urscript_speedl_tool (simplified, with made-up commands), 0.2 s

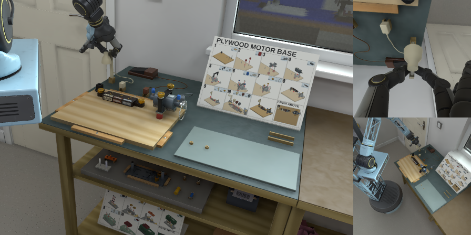R -252 475 1425, 20 84 51, -93 0 36, 9, tips 0 -18 176, 30 124 157, 0 15 179, -30 122 160. Base. Camera 615, 4 48 88, 100 -8 0

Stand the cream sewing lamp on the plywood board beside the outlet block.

speedl(in_tool([0.000, 0.000, 0.000, 0.00, 0.00, 0.00]), a=5)
rq_move(255)
set_thumb([0.000, 0.098, -0.054])
set_index([0.000, -0.031, 0.025])
set_middle([0.000, -0.144, -0.091])
set_ring([0.000, -0.033, 0.027])
set_base([0.000, 0.000, 0.00])
